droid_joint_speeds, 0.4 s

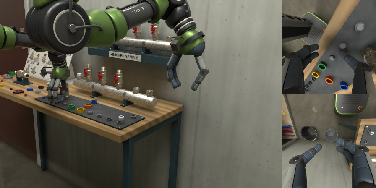R joints 9 -12 120 -39 -95 -111, 378 -334 195, 0 0 -100, -8 100 0, 37, tips 0 -28 146, 12 27 147, -12 27 147. L joints 6 -15 96 -10 -58 -155, 354 252 27, -25 -12 -96, 85 44 -27, 54, tips 0 36 146, 12 -35 147, -12 -35 147. Torso joints 790. Base. Camera -298 -688 375, 77 58 -28, 61 -79 3

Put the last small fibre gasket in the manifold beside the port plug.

[0.00, 0.00, 0.00, 0.00, 0.00, 0.00, 0.71, 0.000, 0.000, 0.000, 0.000, 0.000, 0.000, 0.000, 0.000, 0.000, -0.08, 0.07, -0.06, -0.03, -0.03, 0.09, 0.57, 0.000, 0.000, 0.000, 0.000, 0.000, 0.000, 0.000, 0.000, 0.000, 0.000, 0.000, 0.000, 0.000]
